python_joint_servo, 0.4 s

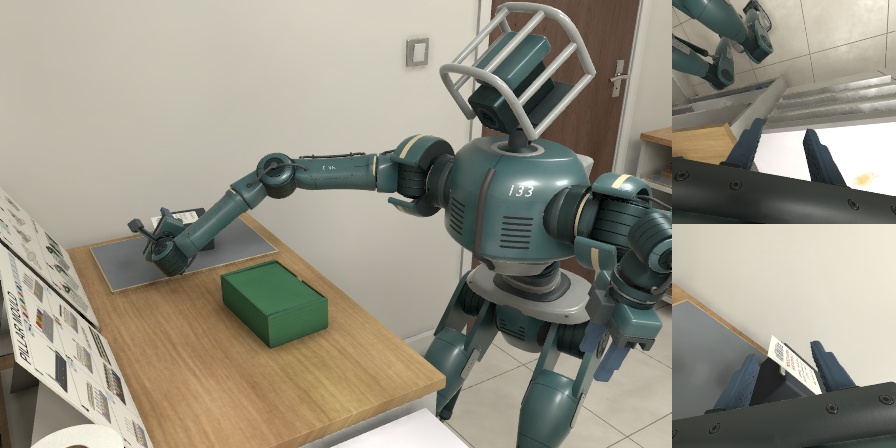R joints 92 54 -136 49 -141 100 64, 403 -740 105, -44 -90 1, -48 25 84, 62. L joints 117 82 -97 121 115 -95 -3, 340 309 162, 0 -25 -97, 71 68 -18, 48. Torso joints 260. Base. Camera 1164 559 709, -68 -63 -39, -67 74 -1
right.servo_j([1.608, 0.941, -2.370, 0.860, -2.464, 1.752, 1.117])
right.gripper.move(0.062)
left.servo_j([2.038, 1.429, -1.689, 2.105, 2.006, -1.665, -0.055])
left.gripper.move(0.048)
torso.move(0.260)
base.move(0.000, 0.000, 0.000)

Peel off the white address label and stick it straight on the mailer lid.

right.servo_j([1.577, 0.972, -2.372, 0.789, -2.472, 1.659, 1.101])
